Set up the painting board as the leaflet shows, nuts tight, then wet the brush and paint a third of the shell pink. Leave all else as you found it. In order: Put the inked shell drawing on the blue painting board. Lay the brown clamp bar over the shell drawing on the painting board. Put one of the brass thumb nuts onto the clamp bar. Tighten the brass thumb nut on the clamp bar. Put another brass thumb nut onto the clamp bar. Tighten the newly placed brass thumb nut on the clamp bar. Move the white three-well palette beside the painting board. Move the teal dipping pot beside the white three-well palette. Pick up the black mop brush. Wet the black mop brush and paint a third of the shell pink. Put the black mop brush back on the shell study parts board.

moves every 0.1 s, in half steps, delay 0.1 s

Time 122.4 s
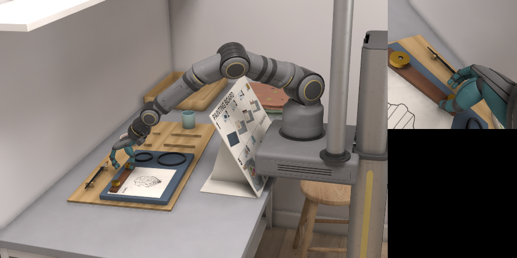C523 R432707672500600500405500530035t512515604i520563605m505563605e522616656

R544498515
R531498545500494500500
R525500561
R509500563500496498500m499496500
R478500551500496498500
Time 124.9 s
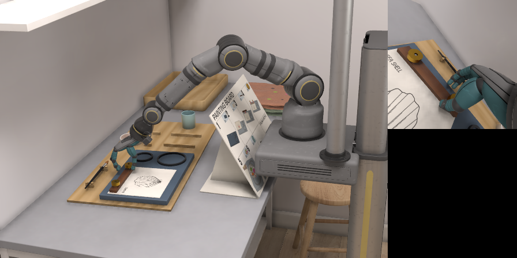C523 R435707671500600500401500513034t513515604i520562605m505563605e522610666

R522498552500494500500
R514500567t499500500
R498500565500496500500m500496499
R469500548500496500500m500495499
R454500516500494500500m500498500
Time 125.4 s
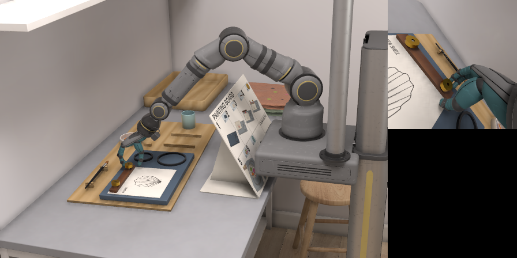C523 R437707681499600500400499509034t513516604i520564606m505563605e523609676

R463500480
R480500452500494500500m500501500
R491498437
R507498441498494500500
R535498456t506505500
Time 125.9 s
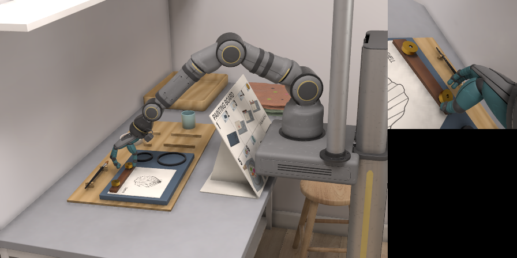C523 R432707673500600500400500505038t510512605i520562605m505563605e521612672

R547498490500494500500
R539498526500494500500t501502500
R518498552
R508500568500496500500t499500500
R493500563500496498500m499496500
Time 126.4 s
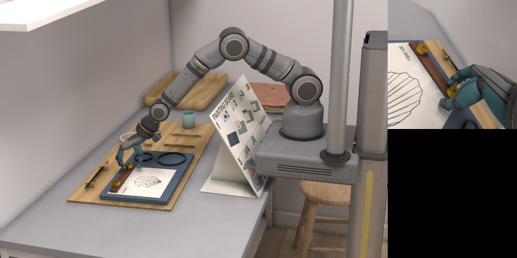C523 R437707676499600500400499502036t513517604i520564606m506566606e523608677

R465500544500494498500
R453500512
R465500476500494500500
R484500452
R495498438500496502500m500501500
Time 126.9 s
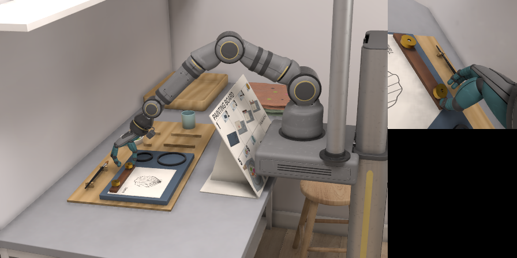C523 R432707678500600500400500498034t510515604i520562605m505562605e521612680

R511498442498494502500
R539498459t506504500
R550498494500494500500t505506500
R536498530t502502500
R515498555500494500500t500501500
